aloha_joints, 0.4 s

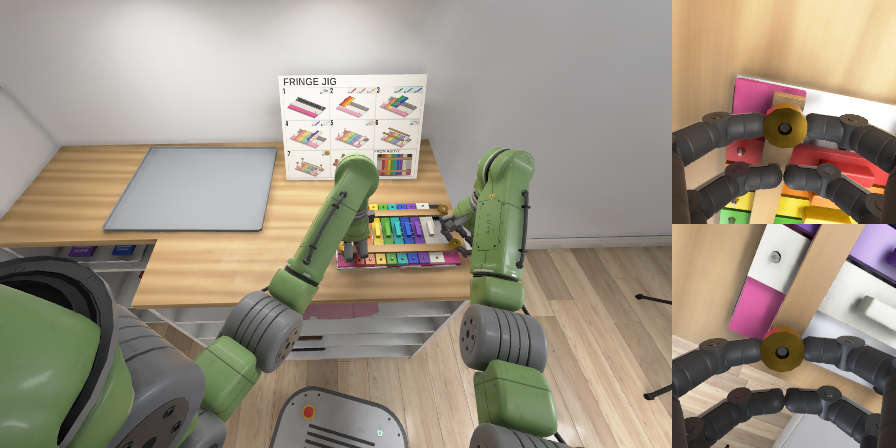R joints 0 9 55 48 120 148 77, 570 -197 38, -1 0 -100, 73 68 0, 21, tips 19 -19 131, 18 18 131, -18 7 127, -18 -8 126. L joints -17 -12 74 51 61 -149 -77, 489 73 38, 0 0 -100, 90 43 0, 21, tips 19 18 131, 18 -18 131, -18 -8 127, -18 8 126. Torso joints 627. Base. Camera 105 17 665, 58 14 -81, 24 -97 0
[-0.298, -0.208, 1.299, 0.883, 1.062, -2.601, -1.336, 0.16, 0.019, 0.018, 0.131, 0.018, -0.018, 0.131, -0.018, -0.008, 0.127, -0.018, 0.008, 0.126, 0.000, 0.156, 0.967, 0.841, 2.094, 2.582, 1.343, 0.16, 0.019, -0.019, 0.131, 0.018, 0.018, 0.131, -0.018, 0.007, 0.127, -0.018, -0.008, 0.126, 0.627, 0.000, 0.000, 0.000]

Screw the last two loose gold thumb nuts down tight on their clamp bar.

[-0.308, -0.291, 1.341, 0.929, 1.065, -2.604, -2.268, 0.04, 0.019, 0.012, 0.129, 0.018, -0.009, 0.127, -0.018, -0.009, 0.128, -0.018, 0.009, 0.127, 0.009, 0.093, 0.968, 0.936, 2.025, 2.662, 2.219, 0.05, 0.019, -0.013, 0.128, 0.018, 0.009, 0.127, -0.018, 0.010, 0.128, -0.018, -0.010, 0.128, 0.628, 0.000, 0.000, 0.000]
